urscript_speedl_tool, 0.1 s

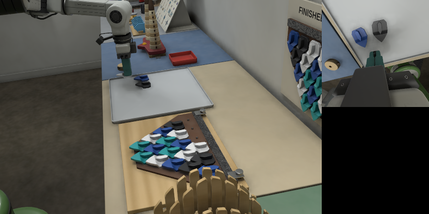R -175 474 1170, 0 100 0, 3 0 -100, 6. Base. Camera 1334, -5 48 88, 100 10 0

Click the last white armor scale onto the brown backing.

speedl(in_tool([0.126, 0.253, -0.042, -0.08, 0.00, -0.08]), a=5)
rq_move(255)
set_base([0.000, 0.000, 0.00])
